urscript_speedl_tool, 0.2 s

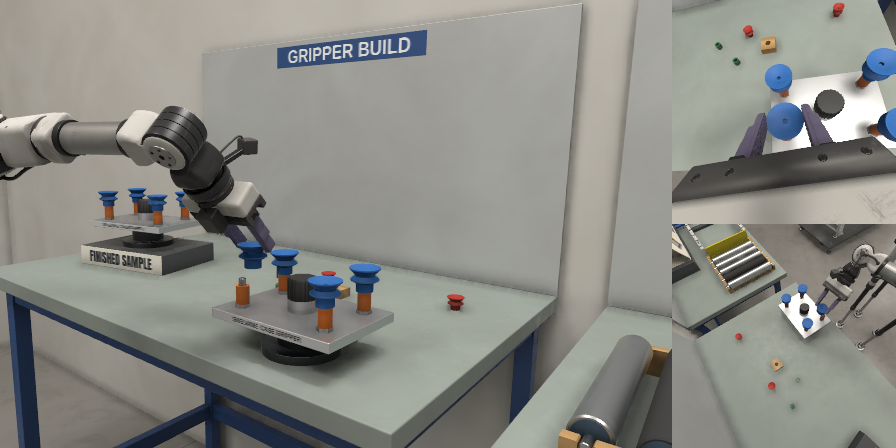R -130 162 828, 36 72 59, 86 0 -51, 48. Base. Camera 335, 0 16 99, 100 -2 0

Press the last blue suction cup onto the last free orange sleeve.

speedl(in_tool([-0.048, -0.039, -0.009, 0.00, 0.00, 0.00]), a=5)
rq_move(166)
set_base([0.000, 0.000, 0.00])
